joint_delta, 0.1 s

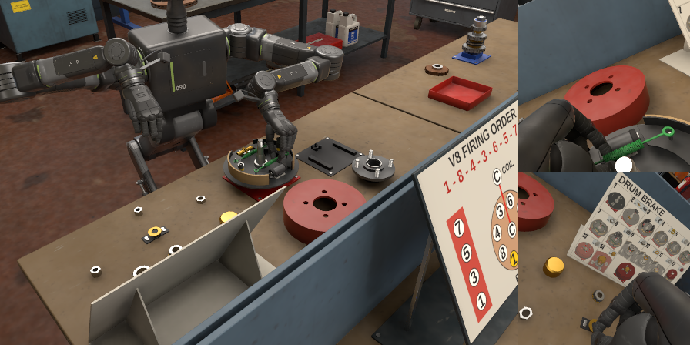R joints 135 69 -101 129 84 -83 61, 419 -262 1040, 0 0 -100, 100 -2 0, 0, tips 15 39 123, 17 51 125, 6 44 68, -10 41 61, -21 40 55. L joints 89 36 -85 122 34 -82 102, 514 51 909, 24 -27 -93, -97 -17 -20, 0, tips 15 -37 124, 16 -59 125, 7 -44 67, -10 -41 59, -22 -40 54. Torso joints 213. Base. Camera 1410 -585 1639, -69 44 -58, 55 83 -3

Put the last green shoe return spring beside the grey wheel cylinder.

Rt501503499i501498499m500500500r500500500l500500500 L499499499499499500501501t501495499i501504499m500500500r500501501l500501501
